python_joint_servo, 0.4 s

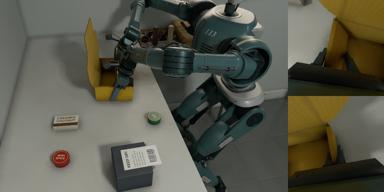R joints 98 47 -108 119 -122 74 -91, 487 -190 23, 49 -8 -87, -17 -99 0, 9. L joints 108 17 -117 101 78 -59 80, 503 20 27, 40 -7 -91, -17 -99 0, 55. Torso joints 254. Base. Camera 585 904 718, -19 -76 -62, -98 22 3
right.servo_j([1.706, 0.819, -1.885, 2.076, -2.124, 1.292, -1.592])
right.gripper.move(0.009)
left.servo_j([1.882, 0.290, -2.041, 1.765, 1.360, -1.034, 1.395])
left.gripper.move(0.055)
torso.move(0.254)
base.move(0.000, 0.000, 0.000)

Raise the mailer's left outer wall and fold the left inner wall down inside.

right.servo_j([1.702, 0.817, -1.890, 2.071, -2.130, 1.290, -1.590])
right.gripper.move(0.007)
left.servo_j([1.885, 0.308, -2.053, 1.775, 1.346, -1.040, 1.388])
left.gripper.move(0.015)
base.move(0.000, 0.000, -0.001)
